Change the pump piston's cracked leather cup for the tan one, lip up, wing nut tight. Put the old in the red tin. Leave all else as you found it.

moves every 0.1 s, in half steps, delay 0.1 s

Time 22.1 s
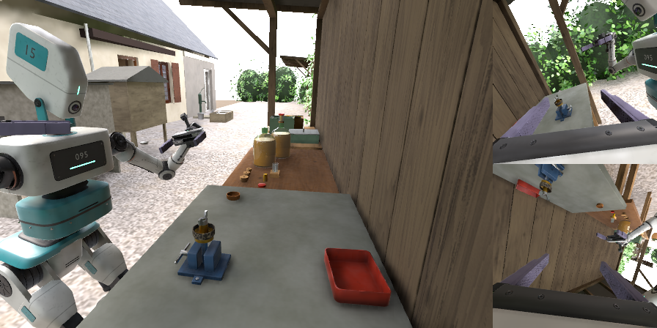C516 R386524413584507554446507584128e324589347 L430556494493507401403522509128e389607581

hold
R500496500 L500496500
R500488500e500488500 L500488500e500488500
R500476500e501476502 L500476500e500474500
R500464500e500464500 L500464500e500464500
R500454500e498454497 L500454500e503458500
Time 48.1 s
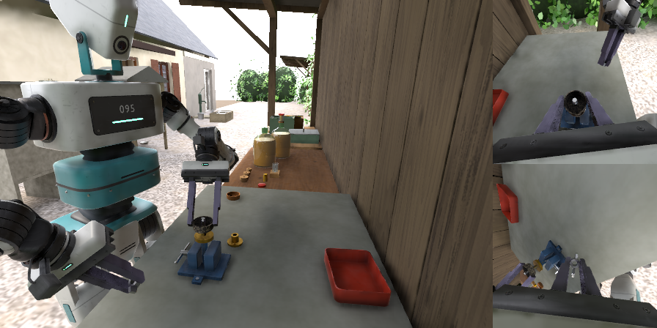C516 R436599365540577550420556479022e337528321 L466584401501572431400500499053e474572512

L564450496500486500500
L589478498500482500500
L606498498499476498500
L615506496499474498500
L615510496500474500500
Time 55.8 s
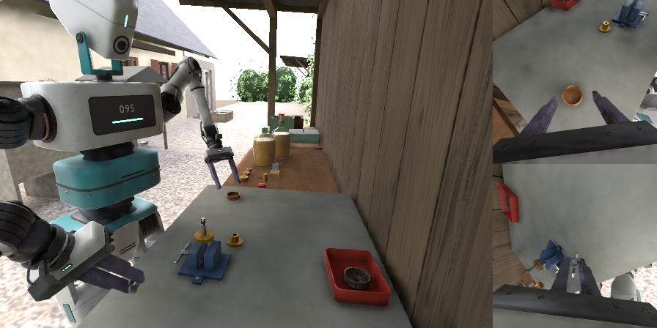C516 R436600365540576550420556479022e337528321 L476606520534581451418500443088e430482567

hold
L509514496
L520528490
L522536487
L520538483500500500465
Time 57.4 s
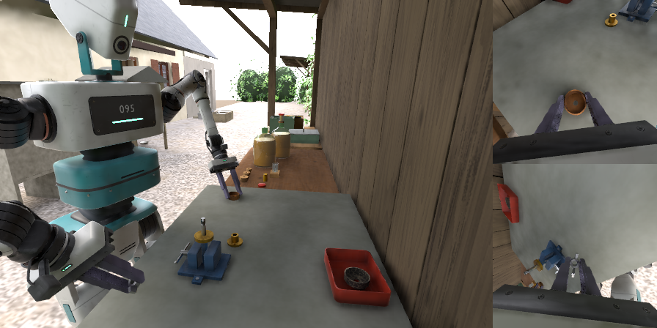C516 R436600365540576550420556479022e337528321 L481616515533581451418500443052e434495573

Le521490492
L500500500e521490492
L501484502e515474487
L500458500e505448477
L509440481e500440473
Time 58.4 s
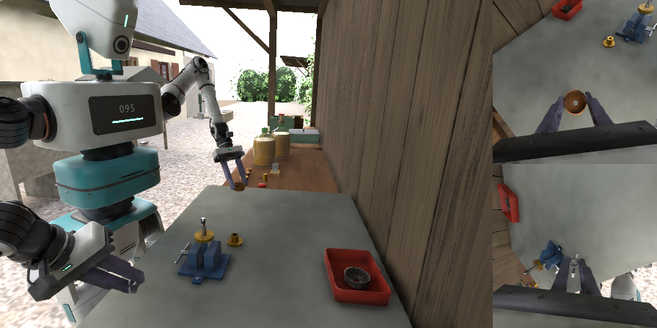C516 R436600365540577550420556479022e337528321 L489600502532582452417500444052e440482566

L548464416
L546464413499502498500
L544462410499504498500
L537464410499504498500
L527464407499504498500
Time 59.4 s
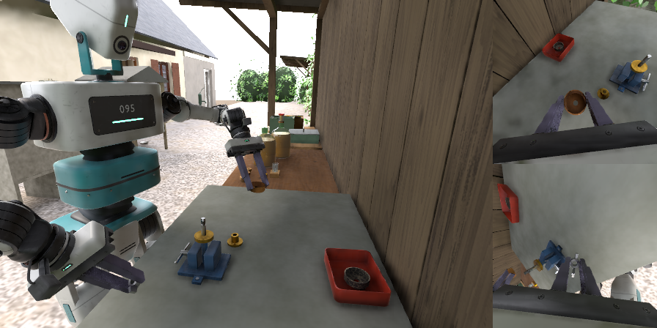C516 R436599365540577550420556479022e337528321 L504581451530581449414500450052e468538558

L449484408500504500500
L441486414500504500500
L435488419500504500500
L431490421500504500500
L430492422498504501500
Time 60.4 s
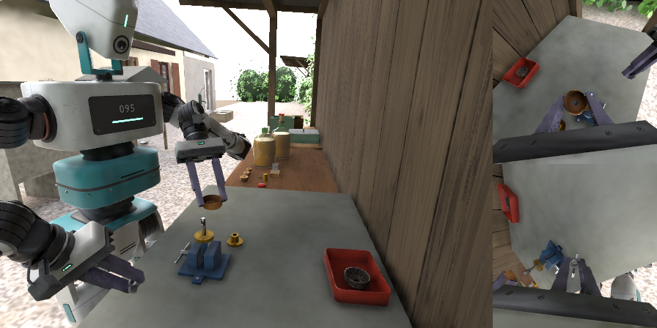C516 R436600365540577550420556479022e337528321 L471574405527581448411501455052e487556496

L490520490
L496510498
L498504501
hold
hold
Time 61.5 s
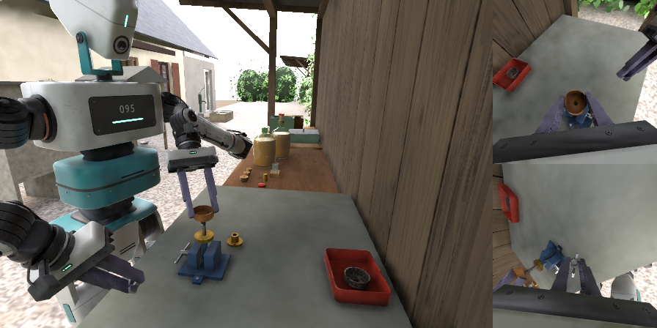C516 R436600365540576550420556479022e337528321 L468580401526581447410500456052e488556495

L500512500
hold
L503502500
hold
hold
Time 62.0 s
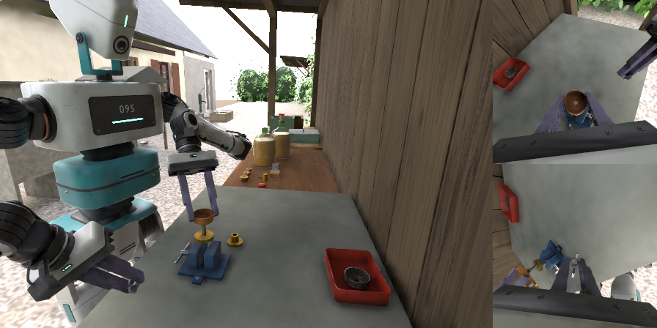C516 R436599365540576550420556479022e337528321 L468581401525581447410499457052e487557496

L503516500
L503534500
L501542502
L501542502
L503534500
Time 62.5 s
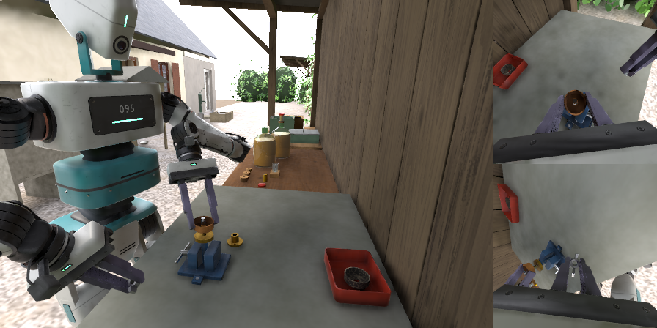C516 R436600365540576550420556479022e337528321 L468588401525581446410499456052e486559498

L503522500502500499522
hold
hold
L503502500
hold
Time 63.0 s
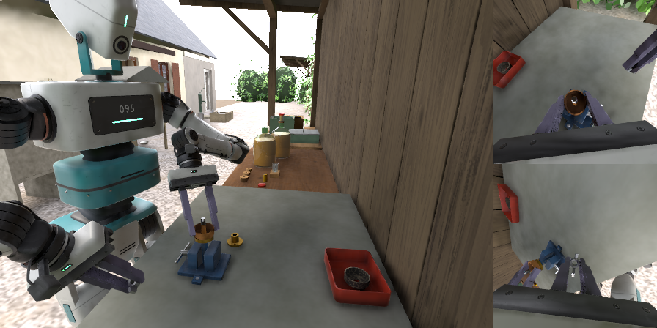C516 R436599365540576550420556479022e337528321 L468592401526581447410500456058e485561500

hold
L497496500
L495476506
L496454515500500500478
L510438525
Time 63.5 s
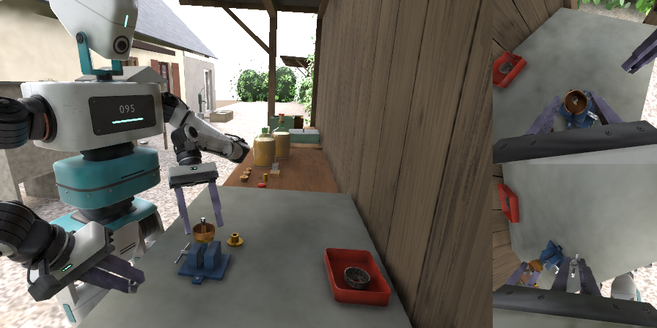C516 R436600365540576550420556479022e337528321 L467589402526581447410500457074e485560499

L530436532500504500500
L556458537500506500500
L575488540500508500500
L568522550500508500500
L547546560500508500500
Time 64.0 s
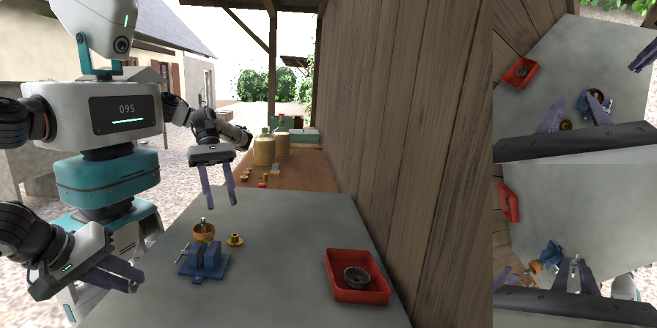C516 R436600365540576550420556479022e337528321 L481579412523581446408500461052e489552512

L523562563500508500500
L505570563500506500500
L497572561500504500500
L493568556500504500500
L494554543500504500500
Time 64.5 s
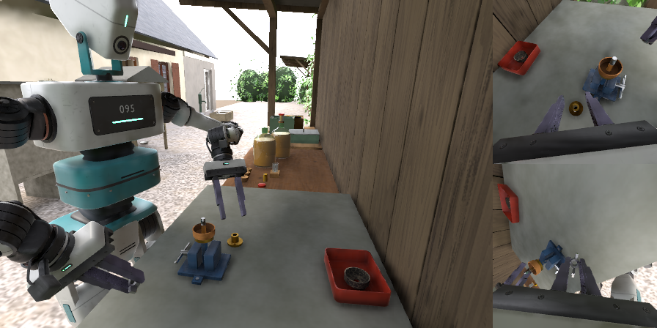C516 R436599365540576550420556479022e337528321 L485597429520581444406500467052e479551539

L497538530
L499520516
hold
hold
L500500500
hold
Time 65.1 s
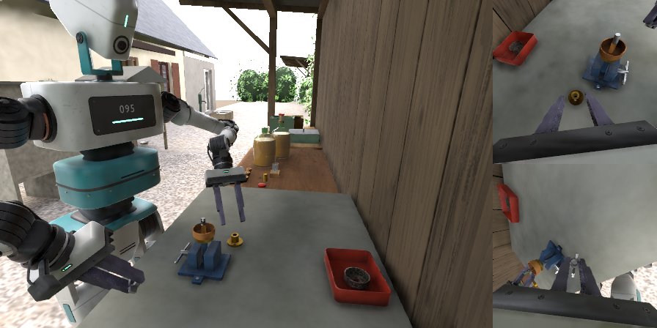C516 R436600365540576550420556479022e337528321 L484604435519581444405500468052e473549548

hold
L504520485
L509540471500502500462e509526471
L511542470
L509532479
L503518488
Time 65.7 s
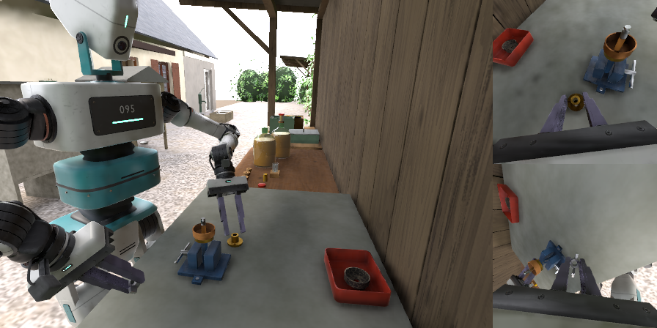C516 R436600365540576550420556479022e337528321 L486612429518581444405500469023e475555542

hold
hold
L501506502502498499490
hold
L501492502
L500468500501500502500
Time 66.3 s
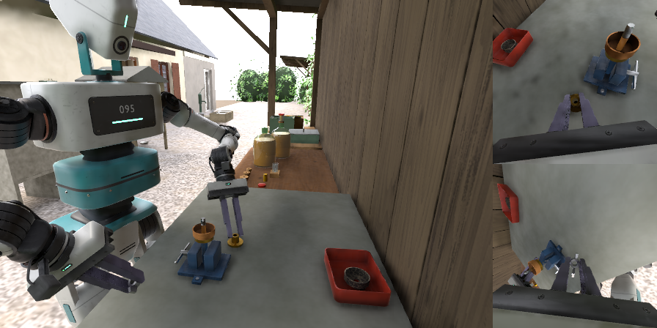C516 R436599365540576550420556479022e337528321 L486612428519580444405500468022e475555541

L496436491
L485414479500502500500
L477408467
L470412458500504500500
L467418450499506498500e540490425
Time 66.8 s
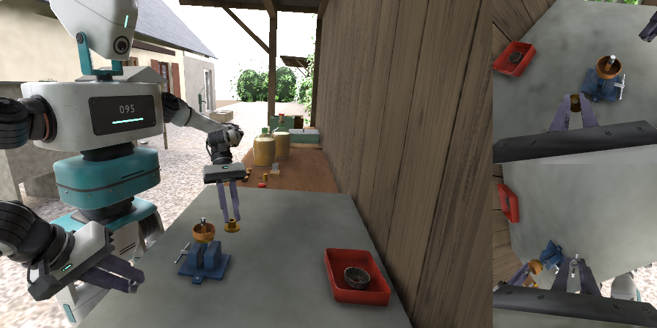C516 R436600365540577550420556479022e337528321 L483595424518581444405500469022e480553535

L464420447
L459426443498504501500
L456434435498506501500
L459452439500506500500
L463478448500506500500
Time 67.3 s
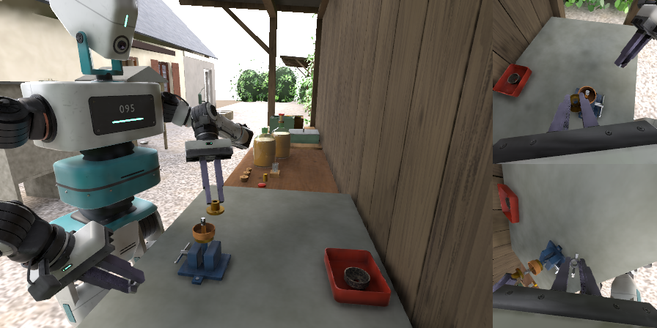C516 R436600365540577550420556479022e337528321 L471572407515581443403500474022e491549504

L474504464
L490524485
L499532498
L501528502
L500518500
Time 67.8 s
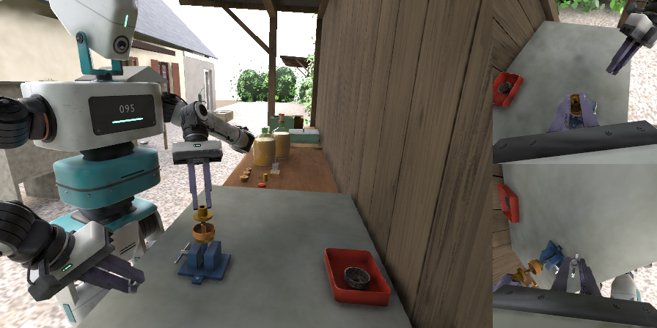C516 R436599365540576550420556479022e337528321 L467575401514581443403500476022e490552500

hold
hold
L502514499
L502530499
L500538500
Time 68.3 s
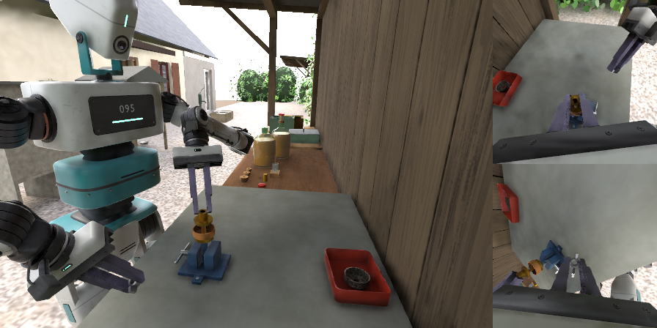C516 R436599365540576550420556479022e337528321 L467579401514581443403500476022e489553501

L502540499
L502532496
L502518496500500500526
L502508496
hold
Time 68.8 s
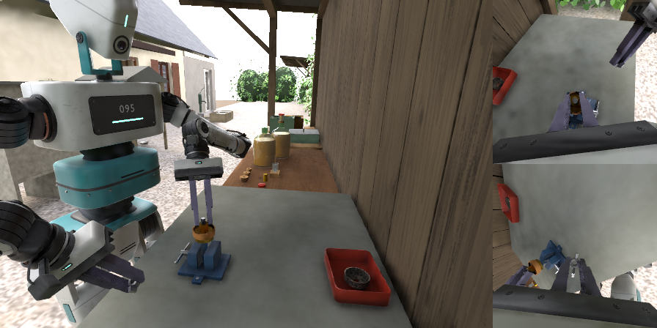C516 R436599365540577550420556479022e337528321 L467587401514581443403500476022e487557504

hold
L499502498
hold
R504498502498500501500 L500496503
R523490511493498505500 L499476508
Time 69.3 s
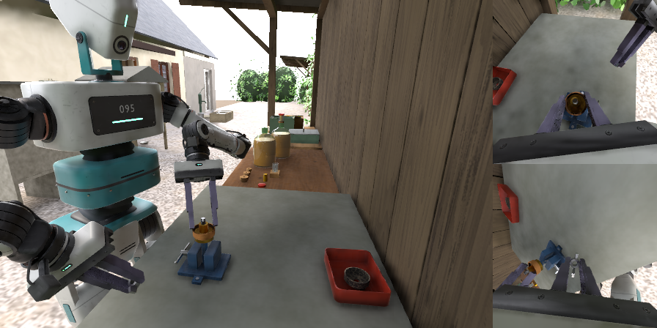C516 R436599365540576550420556479022e337528321 L467588401514581443403500476048e487558504

R544480520487498512500 L499454516500500500540
R565470530480500517500 L511440529499506498540
R579462535474500519500e636518487 L527440545497512500540
R579458542472500520500 L548462554497520500540
R572456552472502523500 L563486558497528500527
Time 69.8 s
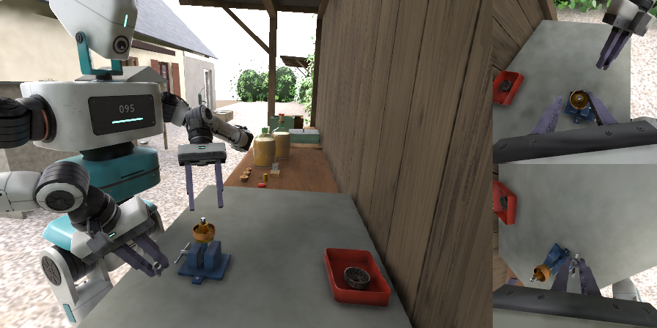C516 R450593371530587539414542471022e360533318 L470576407512580442402500481073e489551510

R556456565472502523500 L562500566496530501500
R542456576472500520500 L552506576496532501500
R527456586472500520500 L532512586497532500500
R518458588474500519500 L511516591497532500500
R511476578479500515500 L496518591496530501500
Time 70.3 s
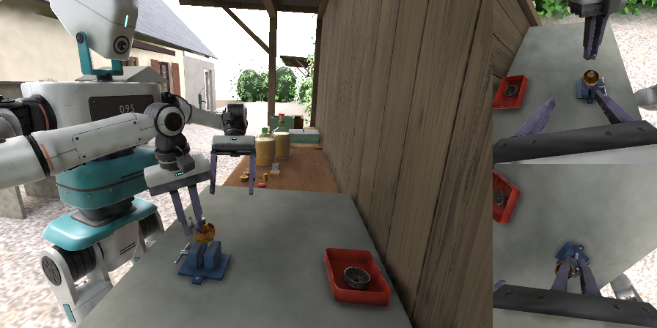C516 R464581390510599513408514464022e404527330 L484575427494578438400500509100e481542541

R507496561485500513500 L487516585496526501500
R503518535493500507500 L487514568498522501500
R503532510 L489510547500516500500
R500534500 L493506522
R499524498500506500500 L497502507
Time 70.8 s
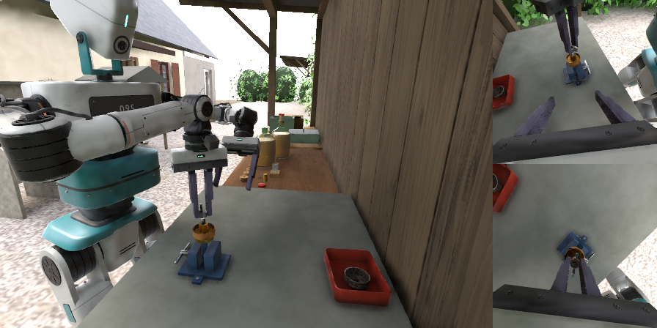C516 R466581403500600500407500463022e420523344 L482579448480576439405500531100e468531559

R499514498500546500500
R499506498501588502500 L500500500
R499506498501606502500
R499506498500610500500
R499506498500610500500
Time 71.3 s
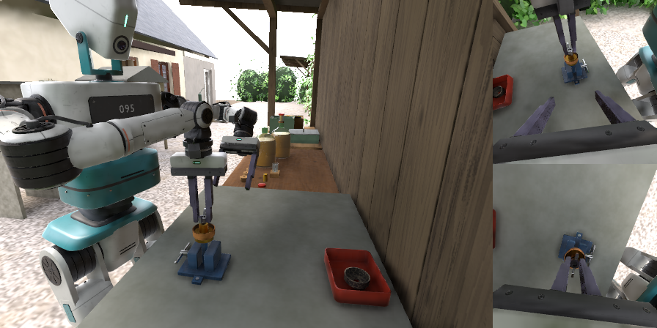C516 R466584403501600500401501517022e420525344 L482579449480577439405500531100e468531560

R500506497501610502500
R500506497501610502500
R500506497500602500500
R500506497500564500500
R500506497500524500500
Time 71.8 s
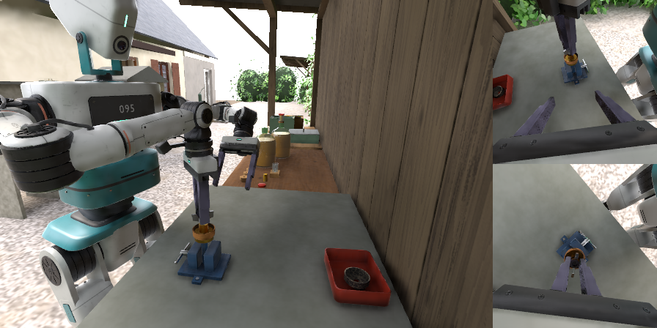C516 R466584403500600500463500593022e420526344 L482579449480577439405500531100e468531560

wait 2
R500506497500500500540
R500506497500500500540
R500506497500500500540
R500506497500500500540
R500506497500500500540
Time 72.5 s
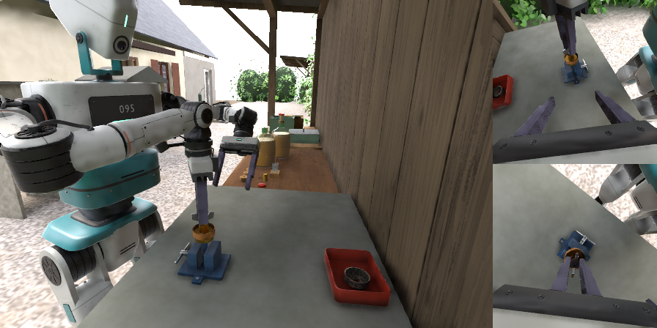C516 R466585403500600500473500596034e420527344 L482579449480577439405500531100e468531560

R502500499500500500523
hold
hold
R495498503500498500500
R473490510500486500500
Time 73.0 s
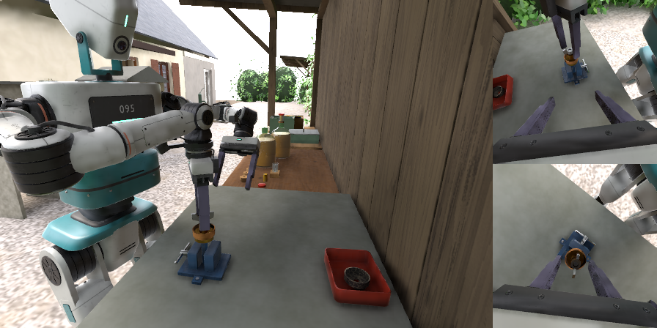C516 R466585403500600500473500596068e420527344 L482579449480577439405500531100e468531560

R451484520500474500500
R444488532500470500500
R454496545501470502500
R487500554501470502500
R518502553501468502500
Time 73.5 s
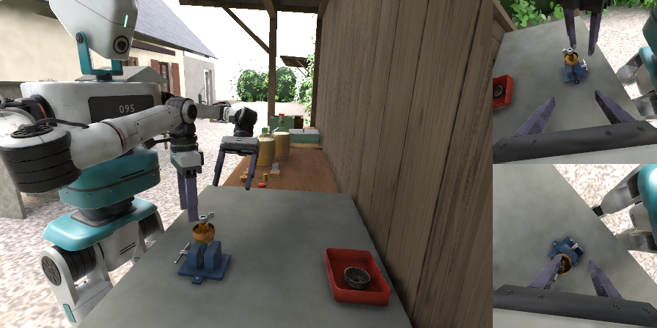C516 R455582410501600500452500588068e420526344 L482579449480577439405500531100e468531560

R545502529500468500500
R558502498500468500500
R541500461500470500500
R512500435502470499500
R478500427502470499500
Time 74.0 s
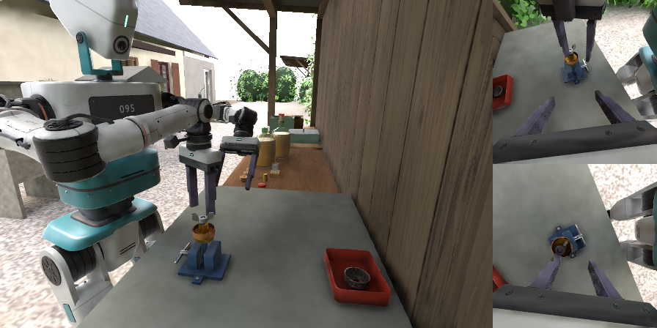C516 R464583413499600500428500570068e425525350 L482579449480577439405500531100e468531560

R447502440500470500500
R436502472497470500500
R441502510498470501500
R466502542498470501500
R495500558498470501500
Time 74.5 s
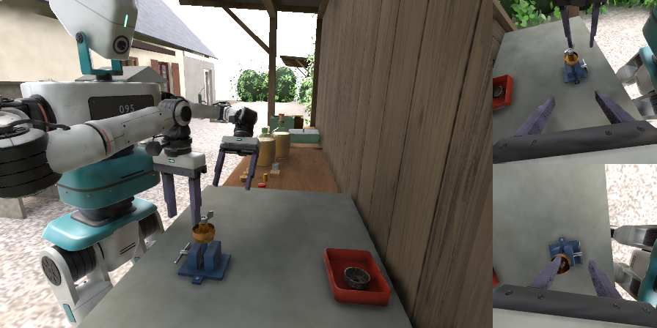C516 R453583403501600500411500546068e415526339 L482579449480577439405500531100e468531560

R530500545501468502500
R552500522503468500500
R553500482502470499500
R542502445500470500500
R513502422500470500500
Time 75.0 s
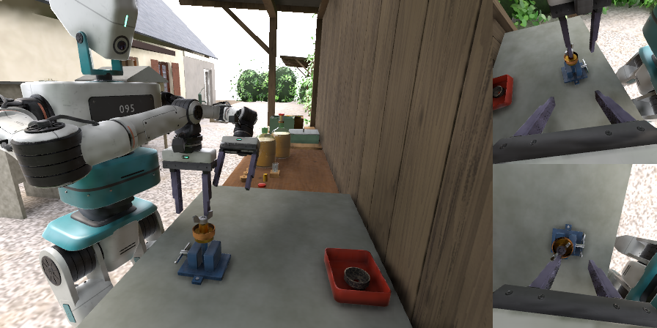C516 R460583410500600500401500517068e422525346 L482579449480577439405500531100e468531560

R482500420499470498500
R456500448499470498500
R444500486500470500500
R451502525498470501500
R472502550498470501500
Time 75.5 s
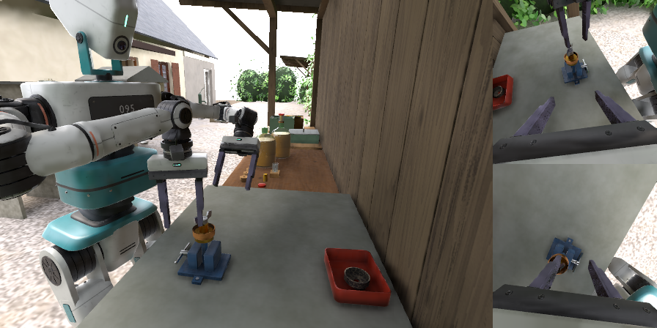C516 R454583396501600500401501488068e411525335 L482579449480577439405500531100e468531560

R507502554500468503500
R539500541501468502500
R560500504503470500500
R565500471502468499500
R550500435499470498500
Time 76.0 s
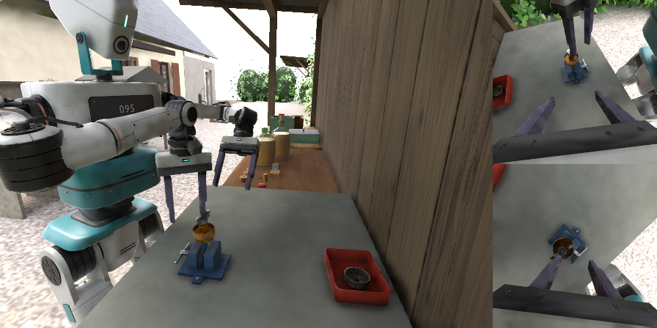C516 R458584405499600501409499459068e418525342 L482579449480577439405500531100e468531560

R520500422499472498500
R482500434499472498500
R454500464499470498500
R447502501500468500500
R456502534500468500500
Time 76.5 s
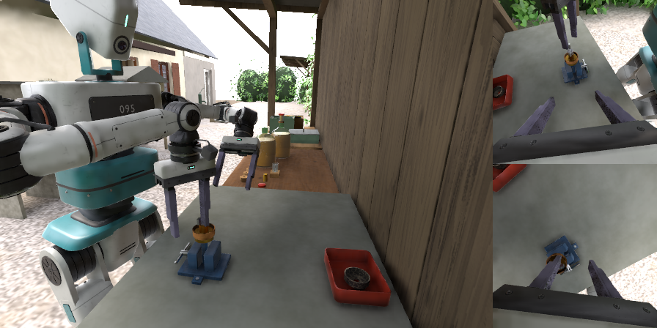C516 R458584390500600500427500432068e409525333 L482579449480577439405500531100e468531560

R484500553498470501500
R518500553500470503500
R554500530501468502500
R572502505502468499500
R570500464500470497500
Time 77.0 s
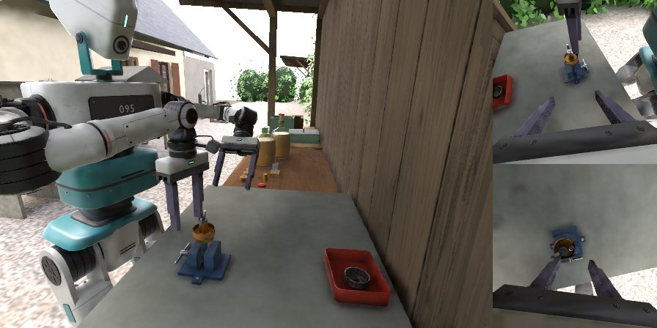C516 R459584400499600500448499414068e416525340 L482579449480577439405500531100e468531560

R551502451502470499500
R512506499500472500500
R481510556499472498500
R478508555499482498500
R492504520
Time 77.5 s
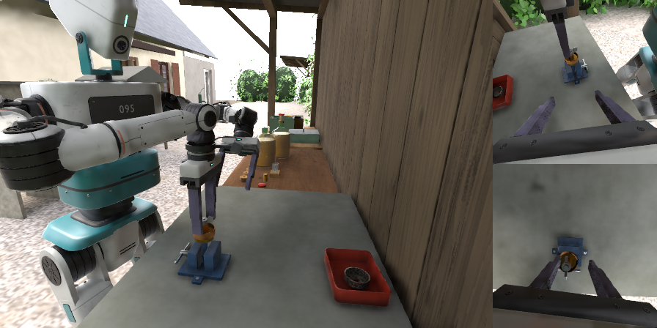C516 R467585400499600500475500403068e419525343 L482579449480577439405500531100e468531560

hold
R500500500500500500460
R500498503500500500460
R500500500500500500460
R500500500
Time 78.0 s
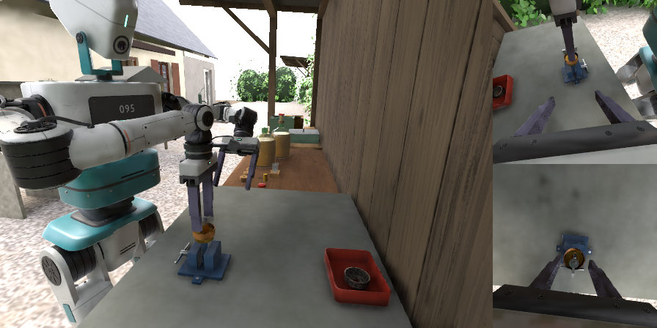C516 R466586403500600500477500403068e420525344 L482579449480577439405500531100e468531560

R500500500500500500460
R500500500500500500460
R500500500500500500472
hold
hold
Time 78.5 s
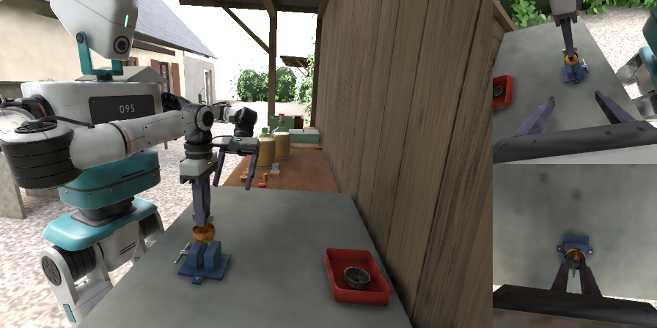C516 R466586403500600500477500403022e420525344 L482579449480577439405500531100e468531560

hold
R499500496500542500500
R499500496500584500500
R499500496500598500500
R500500497500598500500
R500500497500598500500
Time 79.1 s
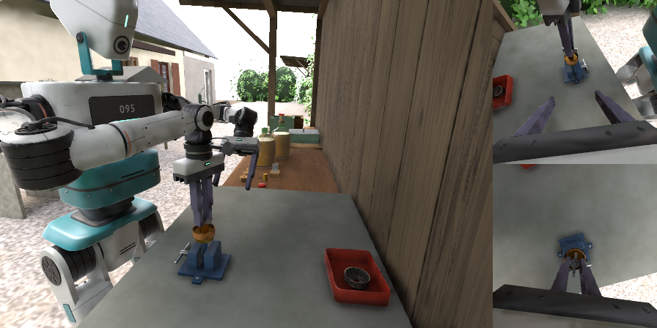C516 R466586403500600500434500425022e420526344 L482579449480577439405500531100e468531560

R500500497500600500500
R500500497500600500500
R499500498500596500500
R500500500500576500500
R500500500500558500500
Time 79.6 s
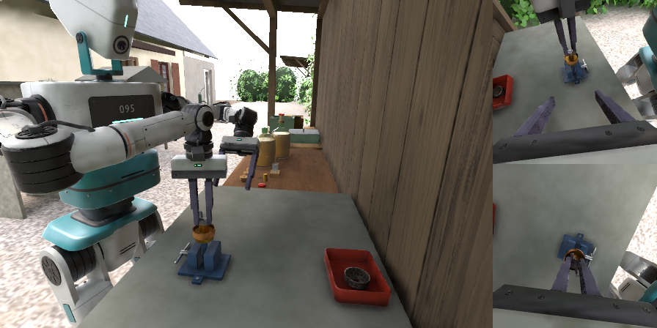C516 R466586403500600500401500514021e420527344 L482579449480577439405500531100e468531560

R500500500500552500500
R502500499500548500500
R500500497502532499500
hold
hold
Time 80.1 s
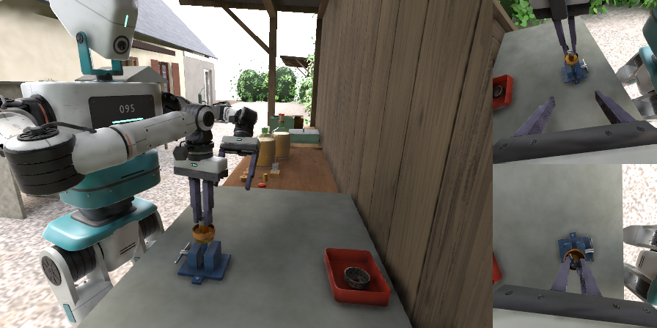C516 R466586403500600500411500545022e420528344 L482579449480577439405500531100e468531560

R500500497500510500538
hold
hold
hold
hold
hold
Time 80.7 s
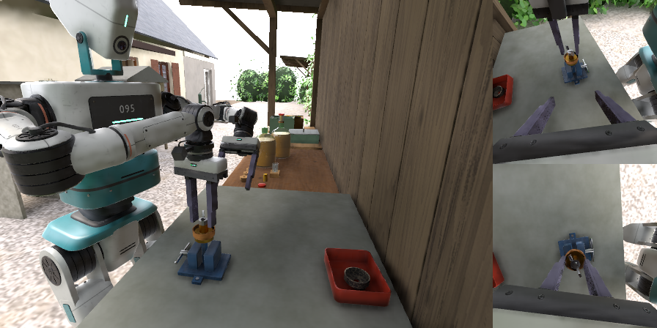C516 R466586403500600500412500548056e420528344 L482579449480577439405500531100e468531560

R500496503
R498474501
R500450497502500499540
R501442477509500491500
R500448456517500486500
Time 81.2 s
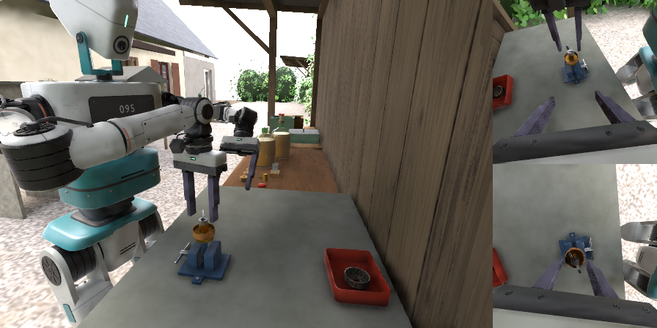C516 R466580403500600501413500549060e420525344 L482579449480577439405500531100e468531560

R501468440522500482500
R500490434526500481500
R490502438528500480500
R479504446528500477500
R463506458528500477500
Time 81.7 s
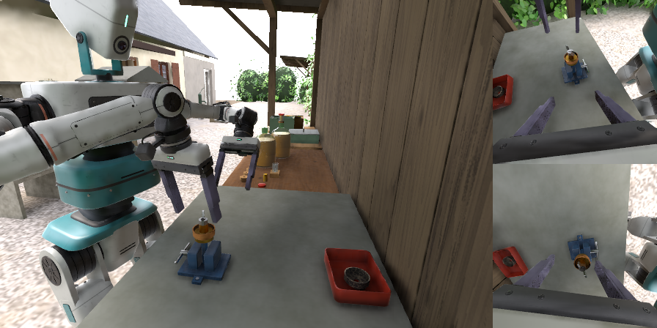C516 R465573386519595524413505550100e391530323 L482579449480577439405500531100e468531560

R450508467527500479500
R439508477527500479500
R435510485526500481500
R447508488520500486500
R464504491515500490500
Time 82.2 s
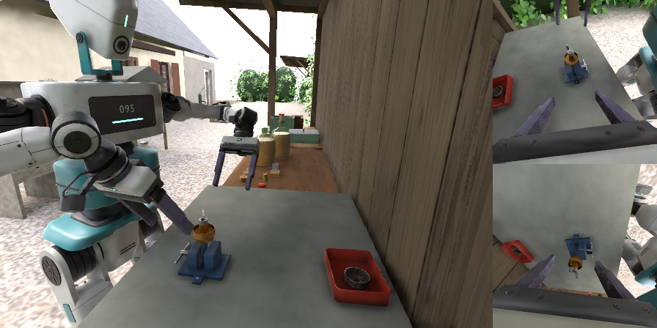C516 R451575379536582545415510551100e359534318 L482579449480577439405500531100e468531560

R482504496
hold
hold
R500500500
R500500500500500500500
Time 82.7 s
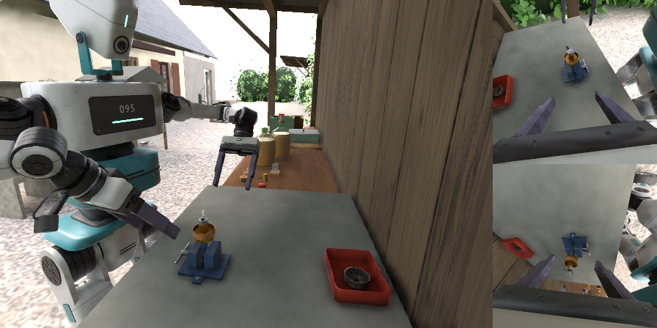C516 R446576378540577550415511552100e349532319 L482579449480577439405500531100e468531560

hold
hold
hold
hold
hold
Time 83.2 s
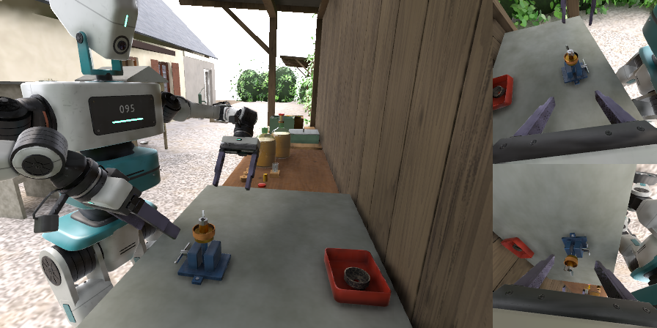C516 R446576378540577550415511552100e349532319 L482579449480577439405500531100e468531560

hold
hold
hold
hold
hold
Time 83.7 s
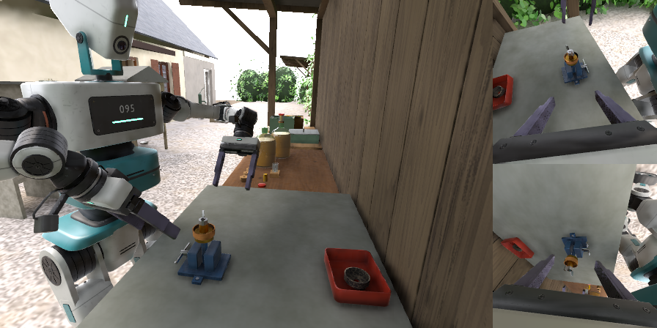C516 R446576378540577550415511552100e349532319 L482579449480577439405500531100e468531560

done
